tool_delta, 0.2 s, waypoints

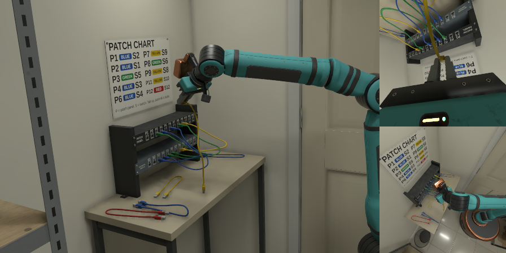R -40 228 1388, -48 64 60, -78 1 -63, 13. Camera 599, -1 23 97, 100 6 0

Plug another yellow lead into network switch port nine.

R456425489483499487487
